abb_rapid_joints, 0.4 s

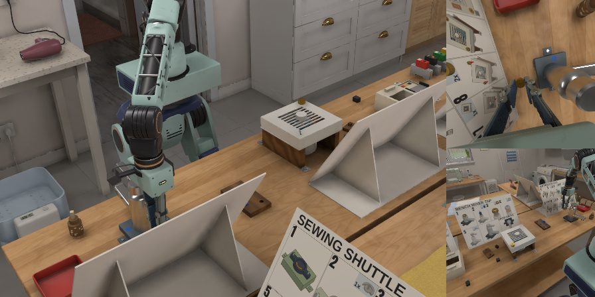R joints 23 56 -20 68 19 59 44, 553 -350 79, 0 0 -100, -100 -3 0, 21. Torso joints 418. Base. Camera 1465 -778 921, -70 48 -54, 59 81 -5
MoveAbsJ [22.7,55.9,-20.4,67.6,19.5,59.4,43.7], vmax, fine, tool0;
g_MoveTo 21.4;
Set_torso [418.1];
Set_base [0.0,0.0,0.0];

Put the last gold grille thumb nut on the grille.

MoveAbsJ [16.7,45.4,-18.9,79.4,15.9,58.1,37.8], vmax, fine, tool0;
g_MoveTo 0.0;
